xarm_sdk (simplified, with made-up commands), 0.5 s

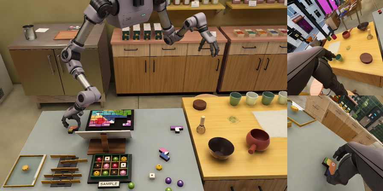R 173 -584 38, 0 0 -100, -71 -71 0, 55, tips 15 12 125, 24 82 126, 5 82 126, -11 40 66, -27 38 59. L 419 321 311, 0 0 -100, -100 0 0, 96, tips 15 12 123, 26 -105 124, 5 -106 125, -16 -106 122, -40 -102 103. Base. Camera 1216 -929 953, -62 54 -57, 66 75 -1
right.set_servo_cartesian([173.1, -583.8, 37.8, -180.0, 0.2, -45.0])
right.set_gripper_position(491)
right.move_thumb(14.8, 11.6, 124.7)
right.move_index(23.7, 82.1, 125.5)
right.move_middle(5.0, 82.0, 125.5)
right.move_ring(-11.3, 39.8, 65.7)
right.move_little(-27.1, 37.9, 59.3)
left.set_servo_cartesian([419.0, 320.6, 310.8, 179.9, 0.2, -89.8])
left.set_gripper_position(850)
left.move_thumb(15.0, 12.0, 123.1)
left.move_index(25.9, -105.4, 124.4)
left.move_middle(5.0, -106.2, 125.3)
left.move_ring(-16.1, -106.3, 121.7)
left.move_little(-39.7, -102.0, 103.2)
base.move(0.0, 0.0, 0.0)

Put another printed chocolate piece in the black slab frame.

right.set_servo_cartesian([173.7, -583.4, 21.0, -180.0, 0.2, -44.9])
right.set_gripper_position(493)
right.move_thumb(14.7, 11.9, 124.7)
right.move_index(23.5, 82.3, 125.5)
right.move_middle(5.0, 81.8, 125.6)
right.move_ring(-11.4, 39.7, 65.7)
right.move_little(-27.4, 38.0, 58.7)
left.set_servo_cartesian([419.0, 320.8, 310.9, 179.9, 0.2, -89.8])
base.move(0.0, -0.1, 0.0)
